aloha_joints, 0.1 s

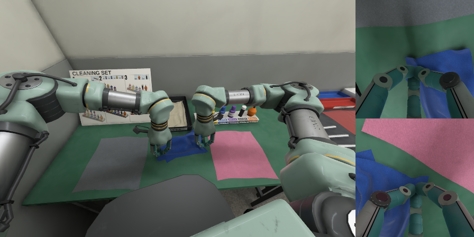R joints 91 50 -93 125 -126 115 53, 380 -238 43, -10 -9 -99, -96 28 7, 0, tips 0 -7 148, 8 4 149, -6 5 148. L joints 103 3 -108 101 -102 92 73, 394 -33 44, -8 11 -99, 99 14 -7, 0, tips 0 5 146, 5 -3 148, -5 -4 146. Torso joints 267. Base. Head -17 43. Camera 105 -27 507, 70 -22 -69, -30 -96 0
[1.801, 0.054, -1.883, 1.765, -1.782, 1.607, 1.275, 0.00, 0.000, 0.005, 0.146, 0.005, -0.003, 0.148, -0.005, -0.004, 0.146, 1.583, 0.866, -1.630, 2.180, -2.193, 2.013, 0.923, 0.00, 0.000, -0.007, 0.148, 0.008, 0.004, 0.149, -0.006, 0.005, 0.148, 0.267, 0.000, 0.000, 0.000, -0.300, 0.750]

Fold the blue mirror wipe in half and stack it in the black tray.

[1.805, 0.055, -1.881, 1.764, -1.778, 1.610, 1.271, 0.21, 0.000, -0.014, 0.133, -0.022, 0.012, 0.125, 0.019, 0.012, 0.125, 1.588, 0.865, -1.628, 2.178, -2.189, 2.018, 0.920, 0.00, 0.000, 0.008, 0.139, -0.012, -0.007, 0.135, 0.012, -0.007, 0.135, 0.267, 0.000, 0.000, 0.000, -0.302, 0.750]
